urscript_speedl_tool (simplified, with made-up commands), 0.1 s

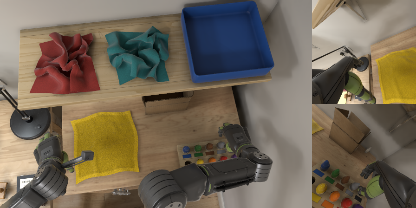R 253 941 185, 0 100 5, -17 -5 98, 28, tips 14 25 124, 24 68 125, 6 68 125, -10 40 66, -21 39 60. L -282 867 128, 0 100 0, 50 0 -87, 96, tips 15 12 123, 21 -106 124, 4 -106 125, -13 -107 122, -28 -104 102. Base. Camera 1044, 1 95 32, 100 -1 0

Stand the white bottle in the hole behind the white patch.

right: speedl(in_tool([-0.005, 0.125, 0.000, -0.08, 0.03, 0.23]), a=5)
right: rq_move(180)
right: set_thumb([0.000, 0.000, 0.000])
right: set_index([0.000, 0.000, 0.000])
right: set_middle([0.000, 0.000, 0.000])
right: set_ring([0.000, 0.000, 0.000])
right: set_little([0.000, 0.000, 0.000])
left: speedl(in_tool([0.000, 0.000, 0.000, 0.00, 0.00, 0.00]), a=5)
left: rq_move(0)
left: set_thumb([0.000, 0.000, 0.000])
left: set_index([0.000, 0.000, 0.000])
left: set_middle([0.000, 0.000, 0.000])
left: set_ring([0.000, 0.000, 0.000])
left: set_little([0.000, 0.000, 0.000])
set_base([0.000, 0.000, 0.00])
